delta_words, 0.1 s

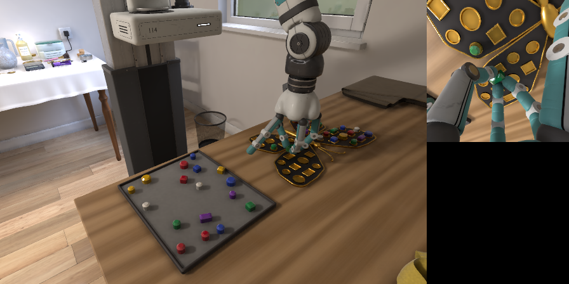R 192 345 548, 0 100 0, 60 0 -80, 13, tips 0 -15 147, 107 -35 135, 9 12 146, -8 12 147, -110 -36 132. Camera 385, -1 52 86, 100 2 0

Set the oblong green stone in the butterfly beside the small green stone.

R near 1 tipaway 0 close 4t500502499i503499497m499499499r501498499l500500500
